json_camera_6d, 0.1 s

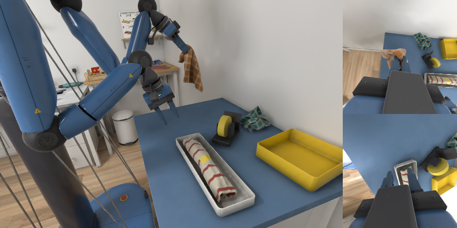R -4 14 642, 41 78 47, 87 -49 6, 40. L 60 -296 783, 69 58 44, 21 42 -88, 9. Base. Camera 397, -10 -90 -42
{"right": {"position": [-0.004, 0.014, 0.642], "rotation": [-0.274, -0.384, 0.882, 0.869, -0.492, 0.055], "gripper": 0.040}, "left": {"position": [0.060, -0.296, 0.783], "rotation": [0.690, -0.705, -0.166, 0.212, 0.415, -0.885], "gripper": 0.009}, "base": [0.000, 0.000, 0.000]}

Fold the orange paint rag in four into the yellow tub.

{"right": {"position": [-0.004, 0.014, 0.642], "rotation": [-0.274, -0.384, 0.882, 0.869, -0.492, 0.056], "gripper": 0.040}, "left": {"position": [0.061, -0.296, 0.784], "rotation": [0.692, -0.703, -0.163, 0.212, 0.414, -0.885], "gripper": 0.006}, "base": [0.000, 0.000, 0.000]}
